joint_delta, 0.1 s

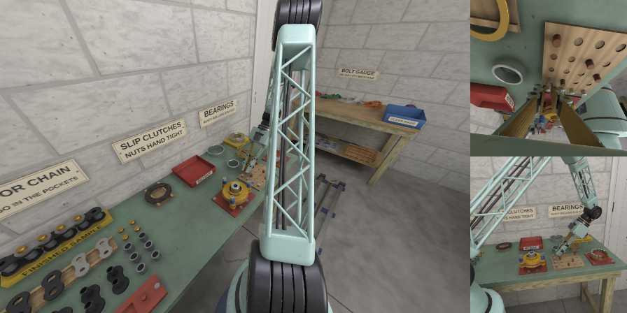R joints 58 44 105 21 68 17, 432 -430 50, 0 64 -77, -100 0 0, 13. Torso joints 26. Base. Camera 36 144 670, 51 -60 -61, -76 -65 0

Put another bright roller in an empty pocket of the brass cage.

R502486494496518506496 B500500500
